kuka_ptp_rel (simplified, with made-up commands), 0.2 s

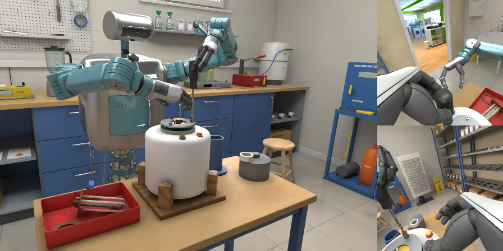R joints 99 15 -71 43 133 -75 -1, 596 -6 1090, -58 58 -57, 71 70 0, 45, tips 15 17 124, 21 77 126, 4 77 125. L joints 130 50 -89 98 117 -62 42, 508 117 1199, -19 -51 -84, -93 36 0, 21, tips 14 -28 124, 21 -65 126, 4 -64 125. Torso joints 246. Base. Camera 1330 -410 1243, -82 51 -26, 52 85 3

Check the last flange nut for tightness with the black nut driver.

R: PTP_REL {A1 -0.02, A2 0.07, A3 0.02, A4 0.06, A5 0.02, A6 -0.01, A7 -0.01}
R: GRIP(46.0)
L: PTP_REL {A1 -3.73, A2 -2.77, A3 3.40, A4 -6.99, A5 6.30, A6 -4.60, A7 -12.94}
L: GRIP(6.5)
L: SET_thumb({thumb_x -0.1, thumb_y -1.3, thumb_z -2.0})
L: SET_index({index_x -0.2, index_y 1.1, index_z -0.9})
L: SET_middle({middle_x 0.4, middle_y 1.0, middle_z -0.9})
